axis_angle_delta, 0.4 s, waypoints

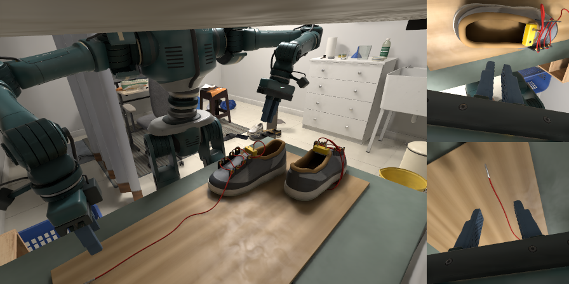R 450 -410 110, 0 9 -100, -100 3 0, 48. L 345 146 186, 0 -35 -94, -16 -92 34, 12. Base. Camera 832 -354 447, -77 46 -45, 53 85 -6

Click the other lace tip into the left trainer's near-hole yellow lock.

right position: 0.3 -2.7 -6.4; rotation: -1.00 0.03 0.00 4.3
left position: 0.0 0.0 0.0
base: 0.0 0.0 0.0
